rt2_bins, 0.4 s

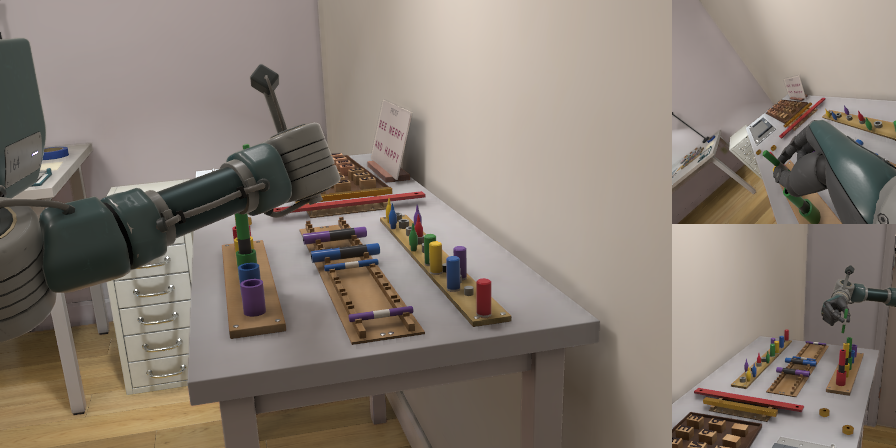R 443 -52 973, -69 63 -34, 66 75 3, 0, tips 15 37 124, 16 57 125, 7 45 63, -10 43 56, -22 42 51. Base. Camera 526 -985 1177, 3 95 -30, 100 -5 -7

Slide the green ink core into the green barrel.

0 115 130 126 133 142 122 255 128 128 128 128 128 128 128 128 128 128 128 128 128 128 128 128 128 128
